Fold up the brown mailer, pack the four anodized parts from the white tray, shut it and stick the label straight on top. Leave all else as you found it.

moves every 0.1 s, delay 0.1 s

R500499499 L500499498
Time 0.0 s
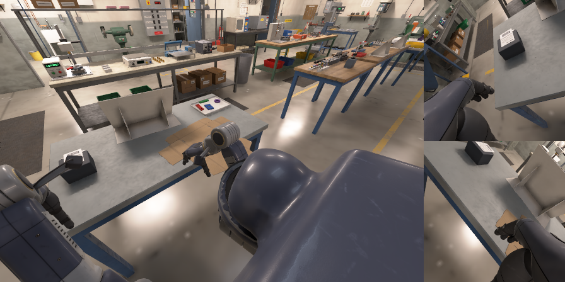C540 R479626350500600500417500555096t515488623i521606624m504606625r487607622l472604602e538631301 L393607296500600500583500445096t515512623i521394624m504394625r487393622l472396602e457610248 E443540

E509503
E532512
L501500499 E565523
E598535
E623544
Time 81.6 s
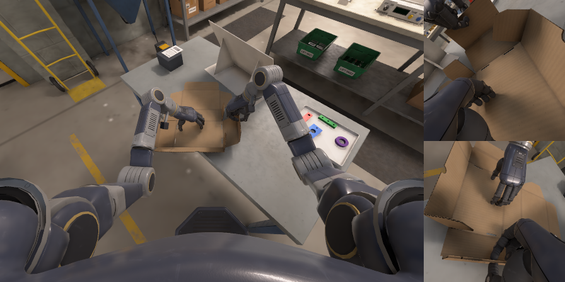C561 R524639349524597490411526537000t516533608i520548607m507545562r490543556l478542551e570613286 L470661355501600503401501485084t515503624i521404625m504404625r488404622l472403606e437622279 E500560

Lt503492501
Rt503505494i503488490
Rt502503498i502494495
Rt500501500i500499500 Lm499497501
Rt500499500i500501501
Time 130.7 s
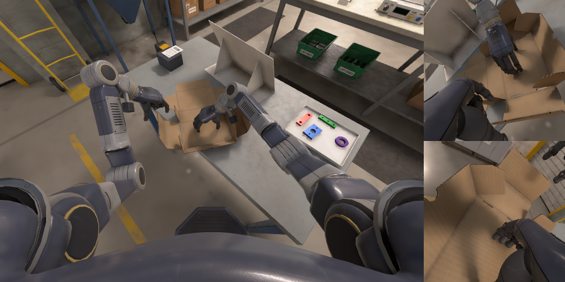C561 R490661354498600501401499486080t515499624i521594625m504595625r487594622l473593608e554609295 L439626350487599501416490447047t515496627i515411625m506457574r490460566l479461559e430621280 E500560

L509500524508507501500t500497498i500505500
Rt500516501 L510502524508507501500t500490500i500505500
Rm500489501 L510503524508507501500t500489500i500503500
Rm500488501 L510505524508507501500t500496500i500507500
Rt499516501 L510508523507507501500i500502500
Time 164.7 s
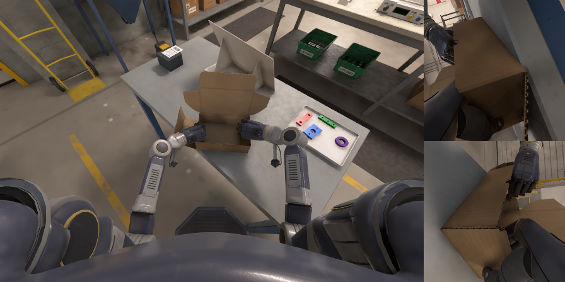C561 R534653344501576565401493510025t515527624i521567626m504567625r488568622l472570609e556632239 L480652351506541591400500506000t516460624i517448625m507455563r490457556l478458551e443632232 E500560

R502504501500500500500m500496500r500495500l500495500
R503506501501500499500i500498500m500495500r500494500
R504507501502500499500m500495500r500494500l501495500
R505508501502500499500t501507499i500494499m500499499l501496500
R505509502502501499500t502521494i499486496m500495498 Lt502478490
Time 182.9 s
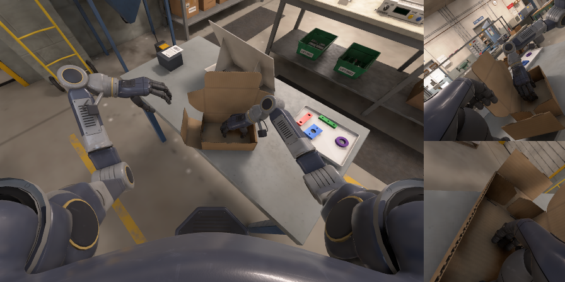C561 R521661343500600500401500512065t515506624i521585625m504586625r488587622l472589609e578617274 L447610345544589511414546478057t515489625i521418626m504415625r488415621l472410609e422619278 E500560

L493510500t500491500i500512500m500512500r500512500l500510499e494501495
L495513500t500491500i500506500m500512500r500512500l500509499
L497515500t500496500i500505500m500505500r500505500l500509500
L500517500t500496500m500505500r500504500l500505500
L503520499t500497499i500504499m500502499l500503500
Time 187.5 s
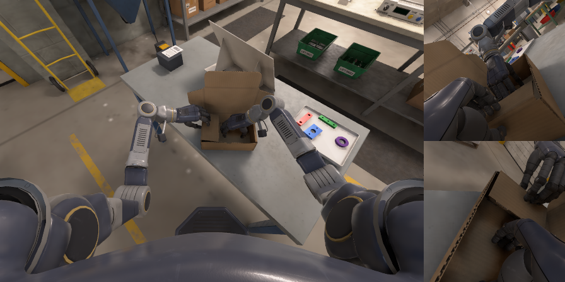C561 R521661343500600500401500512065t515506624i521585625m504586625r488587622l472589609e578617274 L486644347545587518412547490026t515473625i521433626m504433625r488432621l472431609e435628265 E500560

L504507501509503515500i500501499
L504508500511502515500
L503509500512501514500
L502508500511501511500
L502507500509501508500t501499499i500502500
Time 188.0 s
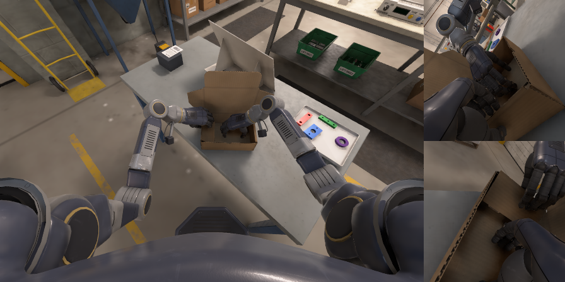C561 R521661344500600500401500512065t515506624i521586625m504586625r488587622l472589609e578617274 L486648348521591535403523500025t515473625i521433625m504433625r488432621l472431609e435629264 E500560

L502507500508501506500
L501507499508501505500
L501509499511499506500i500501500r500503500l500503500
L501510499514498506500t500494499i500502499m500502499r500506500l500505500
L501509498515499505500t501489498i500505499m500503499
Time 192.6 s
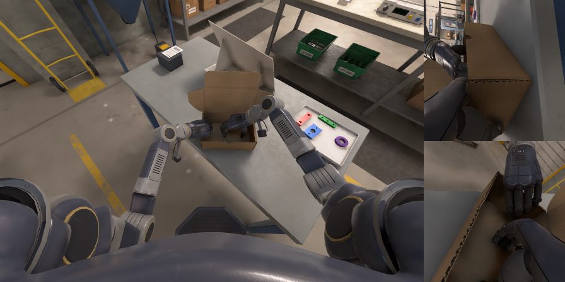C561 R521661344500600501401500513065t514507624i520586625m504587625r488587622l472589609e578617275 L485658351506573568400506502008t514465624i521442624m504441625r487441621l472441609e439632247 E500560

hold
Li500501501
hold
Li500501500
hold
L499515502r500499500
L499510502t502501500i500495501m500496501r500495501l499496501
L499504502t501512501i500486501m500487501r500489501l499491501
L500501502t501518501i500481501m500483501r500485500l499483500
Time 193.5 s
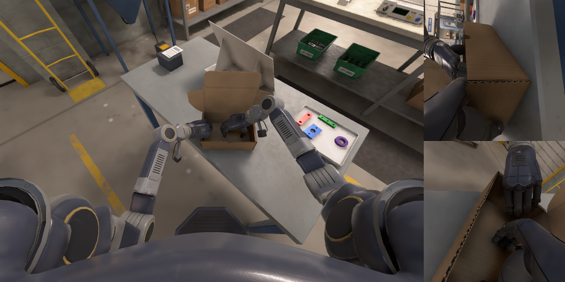C561 R521661344500600501401500513065t514507624i520586625m504587625r488587622l472589609e578617275 L485658350506574567400506502009t514465624i521442625m504441625r487439621l472440610e439632247 E500560

L500499502t500516500m500486500r500490500l501484499
L499494501r500492500
L499489500l501495499
L500480498r500497500
L500473496
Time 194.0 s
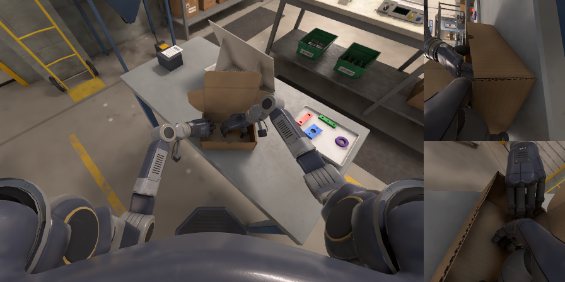C561 R521660343500600500401500512065t515506624i521586625m504586625r488587622l472589609e578617274 L485655350506572569400506503046t515483624i521423626m504422626r487423622l472421609e439632246 E500560

L500467493
L500465492
L500468491
L498470492499499499500
L492464497496496495500
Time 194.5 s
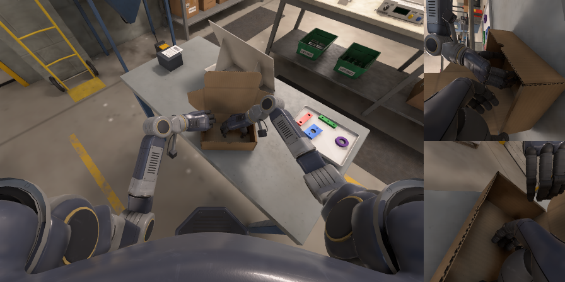C561 R521661343500600500401500512065t515506624i521586625m504586625r488587622l472589609e578617274 L485638346506572569400506503046t515484624i521423626m504422626r487422622l472420609e439632248 E500560

L485457503493493490500
L483459507491492487500e489495526
L484467508491491486500
L485475509491490486500
L487481510490490486500
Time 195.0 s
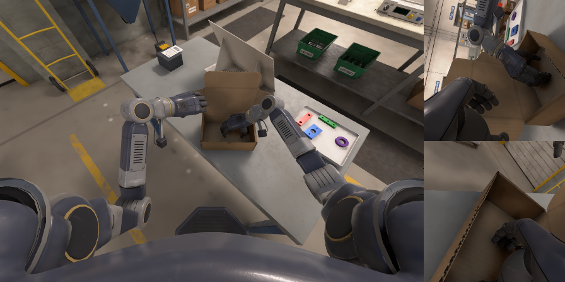C561 R521661343500600500401500512065t515506624i521586625m504586625r488587622l472589609e578617274 L478618347512578561403524489046t515484624i521423626m504422626r487422622l472420609e435630258 E500560

L489486511490490487500
L490489511491490487500
L490492511491491486500
L491493512491491486500
L491496512490490487500
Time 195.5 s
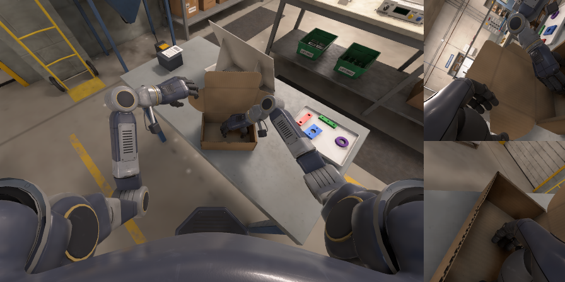C561 R521661343500600500401500512065t515506624i521586625m504586625r488587622l472589609e578617274 L472610353523584549416543466046t515484624i521423626m504422626r487422622l472420609e433628265 E500560

L492498511490490487500
L493499512491490486500
L494500512491490486500
L493502511491490487500
L494503511491491487500
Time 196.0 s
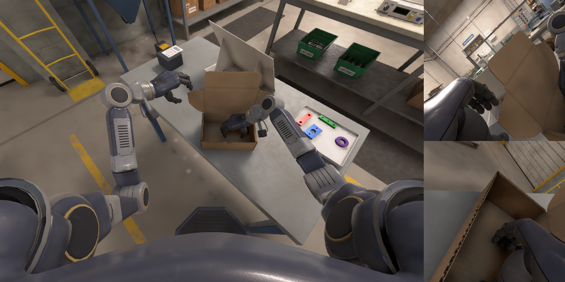C561 R521661343500600500401500512065t515506624i521586625m504586625r488587622l472589609e578617274 L468609359537584539438554443046t515484624i521423626m504422626r487422622l472420609e433627267 E500560

L494504512491491486500
L495505512491490486500
L495506511491490487500
L496506511490490487500
L496507511490490486500
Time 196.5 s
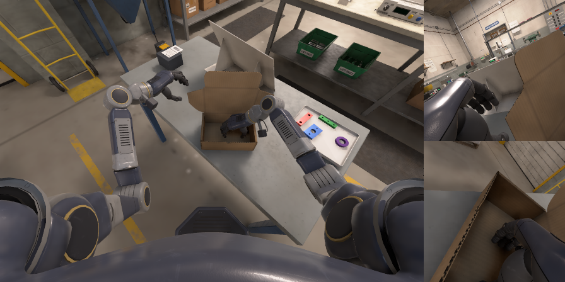C561 R521661343500600500401500512065t515506624i521586625m504586625r488587622l472589609e578617274 L466611365552579532464555424046t515484624i521423626m504422626r487422622l472420609e434628266 E500560

L496508510491490486500
L497508510491490487500
L498508510491490487500
L499509510491490487500
L499510510491491487500
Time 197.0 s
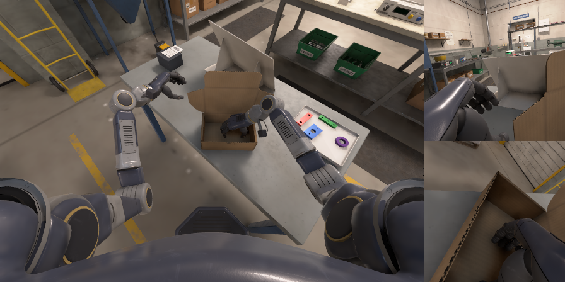C561 R521661343500600500401500512065t515506624i521586625m504586625r488587622l472589609e578617274 L464615371566569530493545411046t515484624i521423626m504422626r487422622l472420609e436628265 E500560

L500510509490491486500
L501510508490490486500
L502509508491490487500
L503509507491490487500
L504510506490490487500
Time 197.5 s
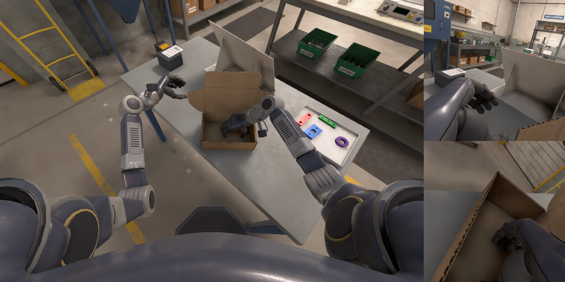C561 R521661343500600500401500512065t515506624i521586625m504586625r488587622l472589609e578617274 L465620376577556531519527405046t515484624i521423626m504422626r487422622l472420609e438629264 E500560

L506509505491490486500
L508507503491490486500
L510505501491491488500
L508502500495495493500
hold
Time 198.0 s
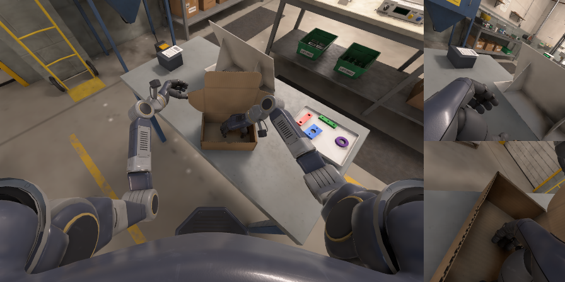C561 R521661343500600500401500512065t515506624i521586625m504586625r488587622l472589609e578617274 L469623378583542537540502408046t515484624i521423626m504422626r487422622l472420609e441630262 E500560

hold
L500500499500500500500
L500500498
L499500490
L498500481500501500500t501501501
L499500478500503500500
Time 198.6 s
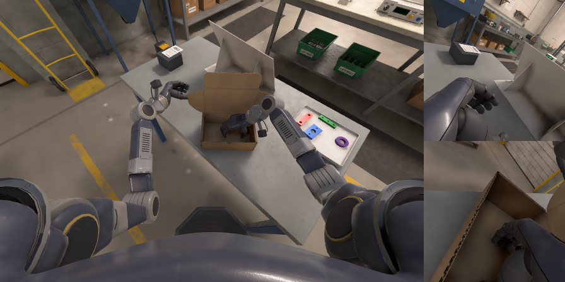C561 R521661343500600500401500512065t515506624i521586625m505586625r488587622l472589609e578617274 L470623377583541537541500409046t515484624i521423626m504422626r487422622l472420609e441630259 E500560

L502500479500506500500
L506500481500508500500t500502500
L509500482500508500500
L513500484500508500500
L517500486499508500500
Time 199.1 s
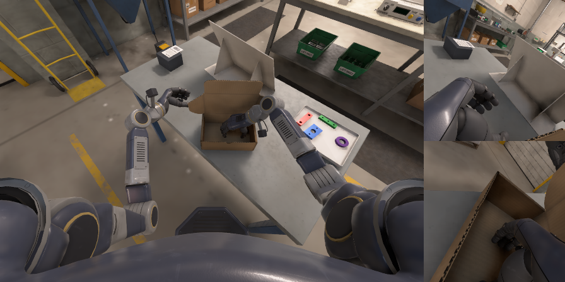C561 R521661343500600500401500512065t515506624i521585625m505586625r488587622l472589609e578617274 L471624366587541529531500405045t515482625i521423626m504422626r487422622l472420609e441632253 E500560

L519500489499508500500t501504500
L521500491500507500500t501505500
L521500495500505500500
L520500497500504500500t502506500
L518500500500503500500
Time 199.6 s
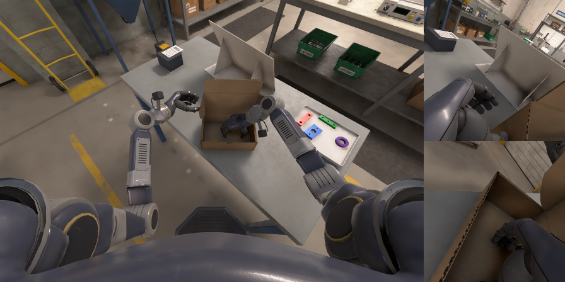C561 R521661343500600500401500512065t515506624i521585625m504586625r488587622l472589609e578617274 L481624360590541517519500402045t514482624i521423626m504422626r487422622l472420609e442632252 E500560

L517500501500503500500t502505500
L514500503500503500500t502503500
L512500503500502500500
L507500502t502500500
L503500501500500500500
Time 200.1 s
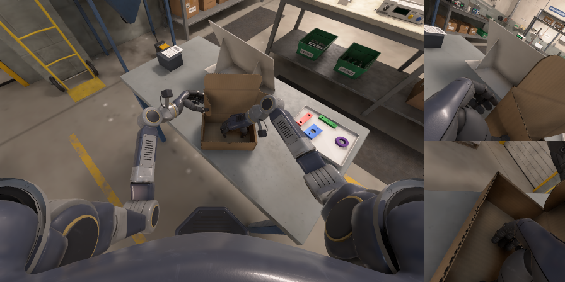C561 R521661343500600500401500512065t515506624i521585625m504586624r488587622l472589609e578617274 L488624360590541512513500401050t515488624i521423626m504422626r487422622l472420609e442631255 E500560

Lt501498500
hold
Lt500496500i500505500m500505500r500505500l500506500
L502500500500500500500t499495500i500506500m500506500l500507500
L504501500500501500500t499495500i500506500m500506500r500506500l500507500
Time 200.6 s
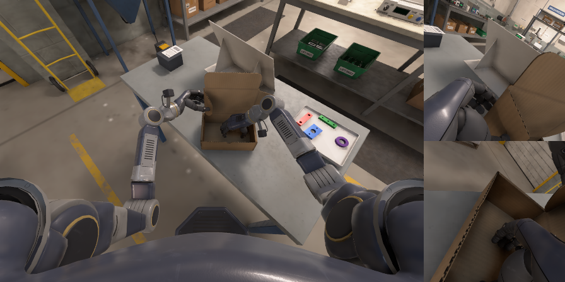C561 R521661343500600500401500512065t515506624i521585625m504586625r488587622l472589609e578617274 L489623361591541512513500401047t516486624i521424626m504423626r487423622l472421609e442631255 E500560

L505501501t499495500i500506500m500506500r500506500l500506500
L506500501500501500500t500495500i500506500m500501500r500501500l500506500
L506500501500501500500t500495500i500507499l500506500
L506500501500502500500t501494500i500501499l500505500
L506500502t501493499i500505499m500503499r500502499
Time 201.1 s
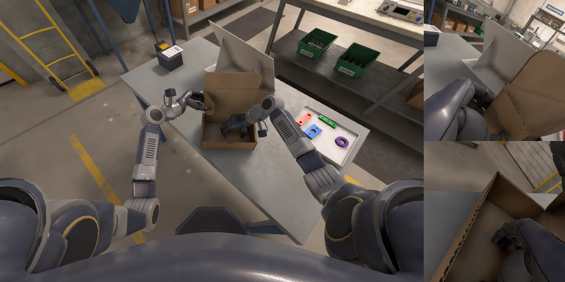C561 R521661343500600500401500512065t515506624i521585625m504586624r488587622l472589609e578617274 L491624361591541510511500401036t514482624i521432626m504429626r487428622l472432609e442631257 E500560

L505500503500502500500t502480495i500512497m500507498r500503499
L504500503t503468490i499519494m500510497r500504499
L504500503500502500500t503468488i499520493m500509497r501504499
L504499503t503477491i499520493m501509498l500502500
L502499503500502500500t501488496r500502500l500506500
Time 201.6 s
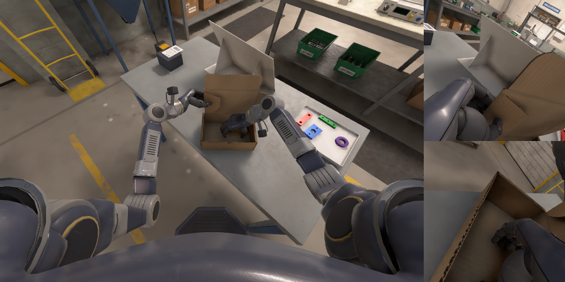C561 R521661343500600500401500512065t515506624i521585625m504586624r488587622l472589609e578617274 L493624362591541507507500400003t516459619i520443623m504439623r488432621l472435609e442630259 E500560

L503499503500502500500t502486495i500519493m500506499r500502500
L503500503500502500500t503482492i501518492m500505498r500502500
L503501502t503478490i501521491m500507498r500502500l501504500
L503500501m500507498r500502500l500504500
hold
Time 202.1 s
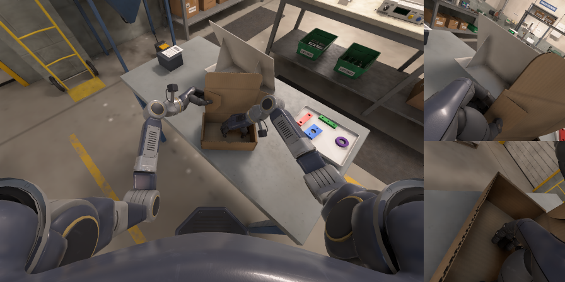C561 R521661343500600500401500513065t515505624i521585625m504585624r488587622l472589609e578617274 L494624364591541504505500400001t516460621i522445624m504443623r488436620l472442609e442629262 E500560

L503500500t502475489i498521491m500508497r500502500l500503500
hold
hold
Li499522489m501509496r500502500l501502500
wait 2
Lt502474488m500509495r500502500
Lt501480492i498516493m500507497
Lt500493498i499506498m500502499r500500499
L504500500t500501500i500499500m501499500r500498500l500499500
L503501499500500500500t500502500i500498500m501498500r500496500l500498500
